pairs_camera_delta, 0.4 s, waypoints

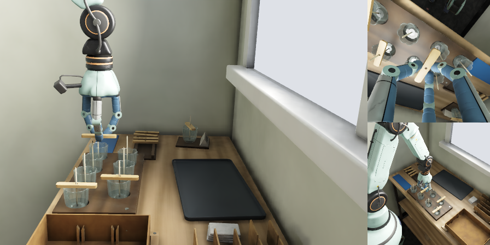R -196 23 903, -4 96 27, -6 -27 96, 15, tips 0 -22 147, 10 7 148, -10 7 148. Base. Camera 390, 4 -96 -26

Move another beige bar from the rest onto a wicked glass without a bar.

position x=-19 y=+11 z=-56 rotation rx=-0.5 ry=+0.0 rz=+0.1 grip=-3 thumb thumb_x=+0 thumb_y=+2 thumb_z=-1 index index_x=+0 index_y=-1 index_z=+0 middle middle_x=+1 middle_y=-1 middle_z=-1
